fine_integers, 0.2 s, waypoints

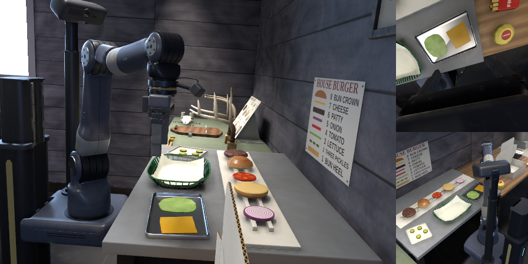R 341 -311 204, -1 -1 -100, 1 -100 1, 110. Base. Camera 444 -1068 391, -2 98 -19, 100 3 6
34140,-31114,20430,31317,119,-128,11000,0,0,0

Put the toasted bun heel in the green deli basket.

41724,-25281,16876,31375,0,20,11000,10,10,0
